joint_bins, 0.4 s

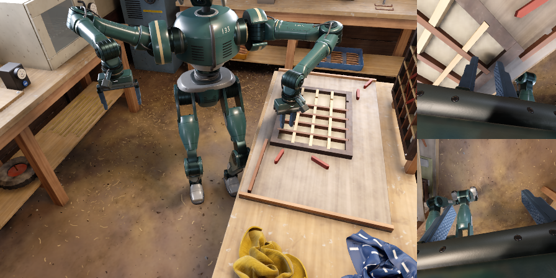R joints -8 118 17 110 -61 87 -155, 370 -387 1071, 0 0 -100, 0 -100 0, 110. L joints 100 53 -109 109 -88 77 55, 435 236 892, 0 0 -100, 0 -100 0, 28. Torso joints 362. Base. Camera 1356 -236 1715, -74 12 -67, 20 98 -5

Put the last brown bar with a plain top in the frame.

128 128 128 129 127 127 128 255 112 68 138 73 134 125 84 65 129 128 128 128
